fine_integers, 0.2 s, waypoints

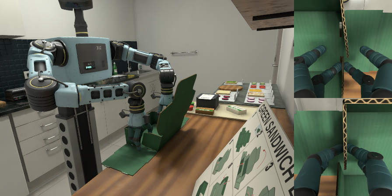R 468 -128 887, 4 0 -100, 0 100 0, 0, tips 18 -4 129, 19 10 131, -19 38 132, -19 -38 131. L 476 110 905, -1 0 -100, 1 100 0, 61, tips 18 39 131, 19 -39 131, -19 -7 130, -19 7 130. Base. Camera 860 -671 1247, -52 81 -25, 85 53 -6
46832,-12765,88673,-73,31033,6,0,1762,-403,12932,1857,988,13086,-1857,3817,13168,-1857,-3769,13064,47597,11048,90465,-90,-31275,14,6082,1818,3850,13113,1857,-3852,13113,-1857,-692,12966,-1857,670,13012,0,0,0

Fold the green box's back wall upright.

46886,-12774,88435,-80,30745,-42,0,1751,486,12485,1857,-612,12286,-1857,3812,13129,-1857,-3760,13110,46648,10892,88412,-90,-31727,-8,6058,1814,3864,13114,1857,-3827,13112,-1857,738,12225,-1857,-792,12226,-18,-62,-2
